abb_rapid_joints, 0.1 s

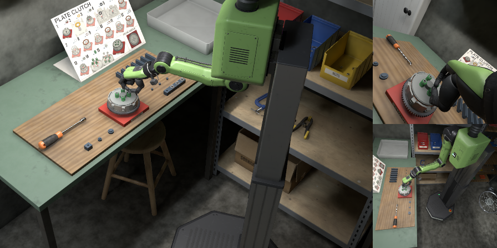R joints -6 6 103 -49 7, 493 -197 970, 20 -2 -98, 98 -7 21, 0, tips 17 34 107, 19 55 108, 7 45 63, -10 43 56. Torso joints 928. Base. Camera -66 1321 2317, 15 -71 -69, -97 -24 4
MoveAbsJ [-5.8,5.8,103.2,-48.8,7.1], vmax, fine, tool0;
g_MoveTo 0.5;
Set_thumb [17.4,34.3,106.7];
Set_index [18.7,55.0,107.6];
Set_middle [6.5,44.6,62.8];
Set_ring [-9.9,42.6,55.7];
Set_torso [928.4];
Set_base [0.0,0.0,0.0];

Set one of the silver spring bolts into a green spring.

MoveAbsJ [-3.9,5.7,102.8,-53.8,8.5], vmax, fine, tool0;
g_MoveTo 0.0;
Set_thumb [17.9,40.4,103.7];
Set_index [18.9,51.9,106.4];
Set_middle [6.5,44.7,62.8];
Set_ring [-9.9,42.3,56.3];
